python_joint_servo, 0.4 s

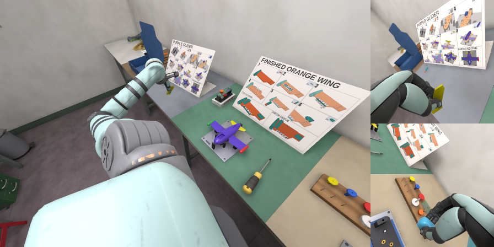R joints 51 66 -44 121 80 -76 56, 474 -184 961, 0 0 -100, 87 50 0, 13, tips 13 26 104, 18 51 105, 3 52 105. L joints -33 55 53 105 71 -94 89, 224 707 966, 18 -2 -98, -17 -98 -1, 0, tips 13 -33 103, 18 -42 105, 4 -43 104. Torso joints 260. Base. Head 66 46. Camera 80 74 1385, 21 64 -74, 91 -41 -10
right.servo_j([0.889, 1.159, -0.770, 2.114, 1.396, -1.327, 0.973])
right.gripper.move(0.013)
right.move_thumb(0.013, 0.026, 0.104)
right.move_index(0.018, 0.051, 0.105)
right.move_middle(0.003, 0.052, 0.105)
left.servo_j([-0.571, 0.962, 0.928, 1.840, 1.232, -1.642, 1.556])
left.gripper.move(0.000)
left.move_thumb(0.013, -0.033, 0.103)
left.move_index(0.018, -0.042, 0.105)
left.move_middle(0.004, -0.043, 0.104)
torso.move(0.260)
base.move(0.000, 0.000, 0.000)
head.move(1.149, 0.796)

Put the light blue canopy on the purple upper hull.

right.servo_j([0.890, 1.159, -0.770, 2.115, 1.396, -1.328, 0.974])
right.gripper.move(0.000)
right.move_thumb(0.015, 0.041, 0.099)
right.move_index(0.017, 0.039, 0.100)
right.move_middle(0.004, 0.048, 0.103)
left.servo_j([-0.571, 0.962, 0.928, 1.839, 1.232, -1.642, 1.554])
left.move_thumb(0.018, -0.068, 0.080)
left.move_index(0.014, -0.011, 0.081)
left.move_middle(0.004, -0.030, 0.095)
base.move(0.026, -0.118, 0.014)
head.move(1.148, 0.795)
